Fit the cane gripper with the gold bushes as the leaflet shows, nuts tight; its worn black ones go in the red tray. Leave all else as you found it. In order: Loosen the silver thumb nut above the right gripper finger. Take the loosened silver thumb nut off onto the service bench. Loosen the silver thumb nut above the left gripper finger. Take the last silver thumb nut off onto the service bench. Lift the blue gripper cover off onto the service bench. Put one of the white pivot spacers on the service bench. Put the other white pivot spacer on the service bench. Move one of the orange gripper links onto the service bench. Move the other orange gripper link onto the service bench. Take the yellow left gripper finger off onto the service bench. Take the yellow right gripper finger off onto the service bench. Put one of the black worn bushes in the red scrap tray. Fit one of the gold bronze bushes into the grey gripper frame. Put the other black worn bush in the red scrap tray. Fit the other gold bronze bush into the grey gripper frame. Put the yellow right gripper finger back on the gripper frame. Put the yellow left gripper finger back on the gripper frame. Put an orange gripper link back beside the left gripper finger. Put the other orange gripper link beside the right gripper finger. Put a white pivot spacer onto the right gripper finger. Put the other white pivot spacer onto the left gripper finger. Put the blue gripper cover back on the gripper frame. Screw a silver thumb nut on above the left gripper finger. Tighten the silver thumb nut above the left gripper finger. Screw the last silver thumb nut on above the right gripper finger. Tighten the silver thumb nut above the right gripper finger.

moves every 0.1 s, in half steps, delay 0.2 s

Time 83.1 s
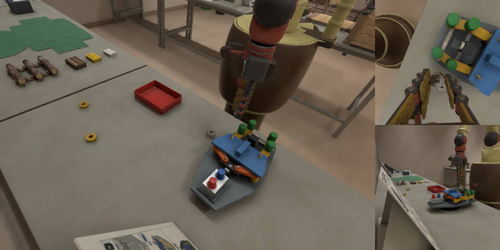C544 R547593368501600500472500404028e567430411

R493582545500524502500
R495572528500514500500
R498554512500506500500
R499526506
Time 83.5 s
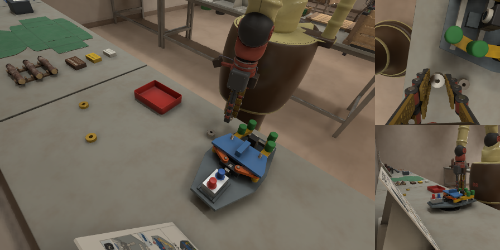C544 R545609378500600500452500412028e560439406

hold
hold
hold
R500510502
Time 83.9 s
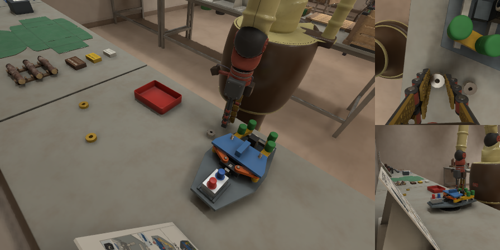C544 R544614379500600500451500413028e557444402

R500520500
R500518502
R500508502498500502514
R500502502498500502513
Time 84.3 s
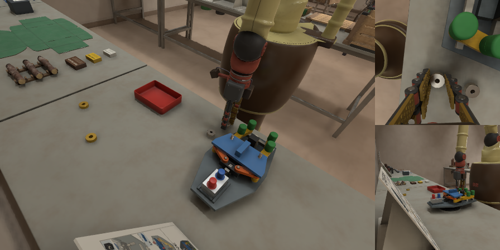C544 R544618379500600500451501413028e556447401

R500502502500500500500
hold
hold
hold
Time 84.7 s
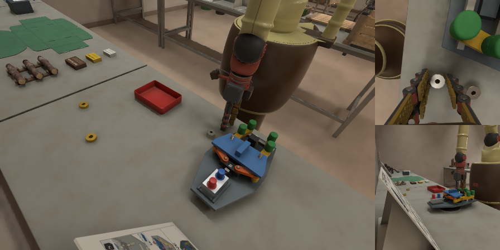C544 R544619379500600500451500413036e556448400

hold
hold
hold
R500478502
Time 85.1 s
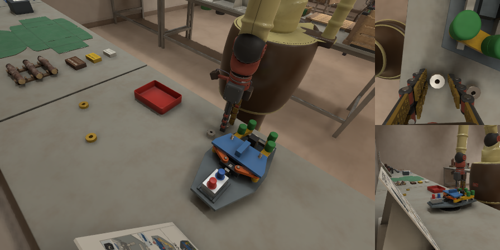C544 R544618379500600500451500413041e556448400

R500456502
R499434496500496500500
R500420490500490500500
R500416478500480500500
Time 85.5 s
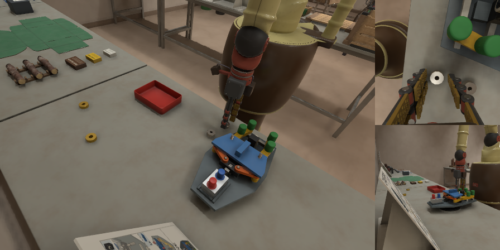C544 R544613379500600500451500413041e557444402

R500422465500468500489
R499438457500462498500
R499454455500462498500
R499466457502462500500
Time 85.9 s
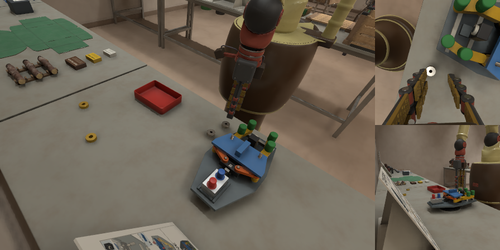C544 R544596373499600499468499405041e564432411

R499472457500462500500
R501478460500462500500
R501480458498462500500
R501484458498462500500
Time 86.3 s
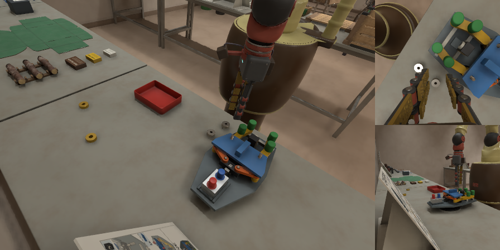C544 R544589363500600500496500400030e566430410

R499488457500464500500
R499492457500464500500
R499494457498462500500
R501496460498462500500
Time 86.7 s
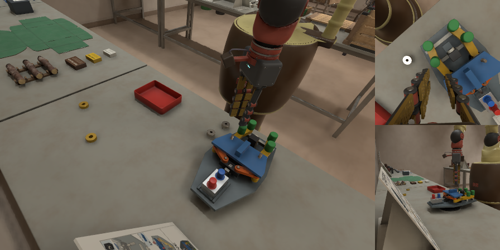C544 R545587353500600501524501403030e567430407

R501496460498462500500
R499498457500462500500
R499502457500464500500
R500506462498464500500
